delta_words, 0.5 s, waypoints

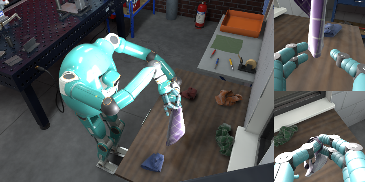R 164 921 816, 46 70 -55, -77 0 -64, 0, tips 0 -5 142, 12 6 145, -12 5 144. L 174 1161 964, -19 36 -91, -98 -1 20, 40, tips 0 29 145, 12 -28 146, -12 -28 146. Base. Camera 2078, -3 70 71, 100 4 0

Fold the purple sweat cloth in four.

R right 0t500516491i500487494m500487493 L right 3 down 14 near 5 cw 2 open 1t500501500i500500501m500500500
